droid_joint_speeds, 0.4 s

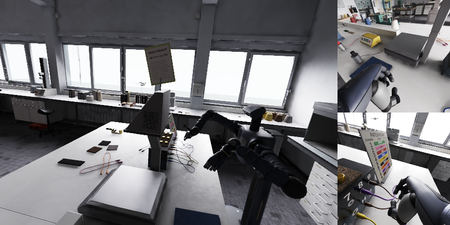R joints 114 13 -121 88 -101 102 -11, 612 -161 150, 45 -13 -88, -8 -99 10, 7, tips 16 32 106, 18 63 108, 6 43 70, -10 40 61, -22 40 55. L joints 93 88 -71 130 -109 84 -78, 460 362 221, 31 -37 -88, -64 -76 10, 7, tips 17 -32 107, 18 -63 108, 6 -44 74, -10 -40 66, -22 -39 59. Torso joints 721. Base. Camera 641 1182 761, 11 -96 -25, -99 -13 7

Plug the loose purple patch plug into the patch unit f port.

[0.14, 0.60, -0.02, 0.91, -0.53, -0.64, -0.32, 0.92, 0.000, 0.000, 0.000, 0.000, 0.000, 0.000, 0.000, 0.000, 0.004, 0.000, -0.002, 0.004, 0.000, 0.000, 0.000, 0.00, 0.01, 0.00, 0.00, 0.00, 0.00, 0.00, 0.93, 0.000, 0.000, 0.000, 0.000, 0.000, 0.000, 0.000, 0.000, 0.000, 0.000, 0.000, 0.000, 0.000, 0.000, 0.000, 0.000, 0.000, 0.000, 0.000]
